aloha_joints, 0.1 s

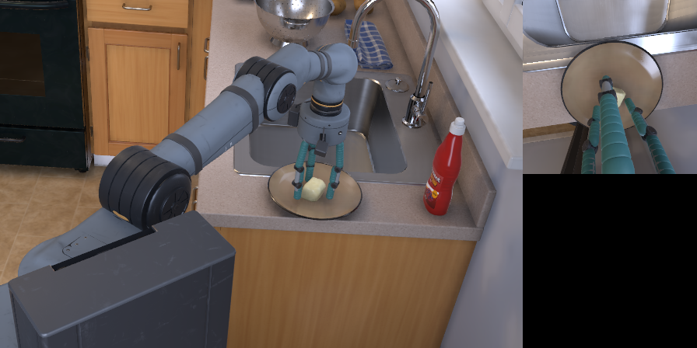R joints 68 5 73 36 -25 85 -98, 269 -640 943, 0 0 -100, 0 -100 0, 65. Torso joints 848. Base. Camera -608 271 1871, 61 -53 -58, -60 -79 9
[1.188, 0.089, 1.267, 0.624, -0.428, 1.485, -1.707, 0.51, 0.848, 0.000, 0.000, 0.000]

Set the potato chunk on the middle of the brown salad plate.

[1.189, 0.087, 1.259, 0.624, -0.432, 1.495, -1.710, 0.51, 0.848, 0.000, 0.000, 0.000]
